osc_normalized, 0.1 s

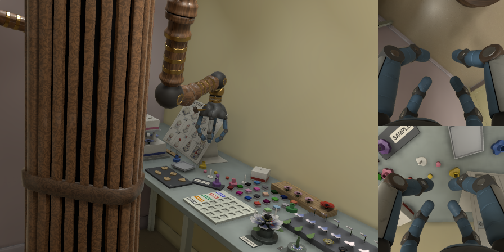R 597 -316 176, 0 0 -100, 100 -1 0, 44, tips 0 -32 179, 32 0 179, 0 32 179, -32 0 179. L 373 414 323, 0 0 -100, -71 -71 0, 60, tips 0 40 179, 40 0 179, 0 -40 179, -39 0 179. Base. Camera -1239 -504 709, 95 16 -25, 19 -98 10

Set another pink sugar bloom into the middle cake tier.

[-0.049, -0.137, -0.032, 0.000, 0.001, -0.010, 0.55, 0.000, 0.000, 0.000, 0.000, 0.000, 0.000, 0.000, 0.000, 0.000, 0.000, 0.000, 0.000, 0.000, 0.000, 0.000, 0.000, 0.000, 0.000, 0.38, 0.000, 0.000, 0.000, 0.000, 0.000, 0.000, 0.000, 0.000, 0.000, 0.000, 0.000, 0.000, 0.000, 0.000, 0.000]
